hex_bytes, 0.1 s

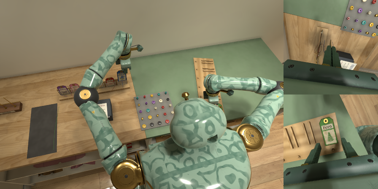R 428 894 474, 30 95 -3, -7 -1 -100, 59. L -71 748 585, 0 100 0, 22 0 -98, 1. Base. Camera 964, 2 86 51, 100 -2 0

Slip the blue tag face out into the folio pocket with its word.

800800800800800800777800800800800800800FFF800800800
